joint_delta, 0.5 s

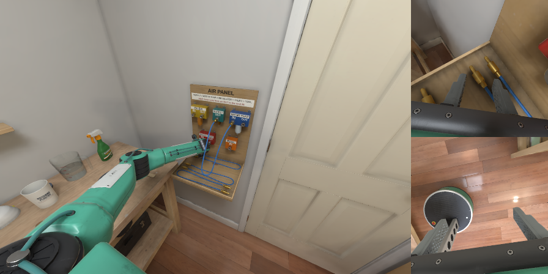R joints 6 137 -17 129 126 -58 19, 370 -443 306, 0 0 -100, 0 -100 0, 110. L joints 67 36 -79 60 34 -69 85, 812 434 43, 44 47 -76, 74 -67 2, 44. Torso joints 715. Base. Head 26 32. Camera 136 38 669, 77 37 -53, 43 -90 0

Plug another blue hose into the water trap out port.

R501500500500500500500500 L485477501441491547486496 B500500500
